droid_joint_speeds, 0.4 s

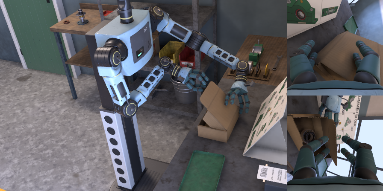R joints 5 2 -68 114 -56 -84 63, 410 49 222, 93 -2 -38, 38 -4 93, 31, tips 18 -24 131, 19 24 131, -19 23 131, -19 -23 131. L joints 46 24 -54 50 112 -62 54, 572 74 99, 9 -84 -53, -52 -49 70, 100, tips 18 58 131, 19 -58 131, -19 -58 131, -19 58 131. Torso joints 842. Base. Camera 908 -1330 1160, -44 71 -55, 88 45 -13

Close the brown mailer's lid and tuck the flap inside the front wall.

[0.01, -0.01, 0.00, -0.02, -0.01, -0.01, -0.01, 0.72, 0.000, 0.000, 0.000, 0.000, 0.000, 0.000, 0.000, 0.000, 0.000, 0.000, 0.000, 0.000, 0.00, 0.00, 0.00, -0.01, 0.00, 0.00, 0.01, 0.11, 0.000, 0.000, 0.000, 0.000, 0.000, 0.000, 0.000, 0.000, 0.000, 0.000, 0.000, 0.000, 0.000, 0.000, 0.000, 0.000]
